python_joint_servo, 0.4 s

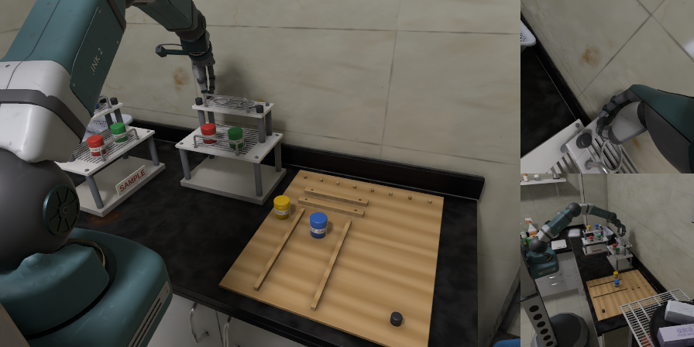R joints -7 53 64 26 0, 791 110 246, 0 0 -100, 99 13 0, 11, tips 15 35 123, 24 62 125, 6 62 125. Torso joints 712. Base. Camera -147 -313 601, 81 24 -53, 25 -97 -6
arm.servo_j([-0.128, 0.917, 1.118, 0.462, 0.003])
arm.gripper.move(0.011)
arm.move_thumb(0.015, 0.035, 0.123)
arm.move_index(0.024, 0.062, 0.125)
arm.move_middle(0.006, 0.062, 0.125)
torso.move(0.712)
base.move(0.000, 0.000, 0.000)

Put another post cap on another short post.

arm.servo_j([-0.129, 0.919, 1.119, 0.460, 0.004])
arm.gripper.move(0.000)
arm.move_thumb(0.015, 0.039, 0.122)
arm.move_index(0.024, 0.059, 0.125)
arm.move_middle(0.006, 0.060, 0.125)
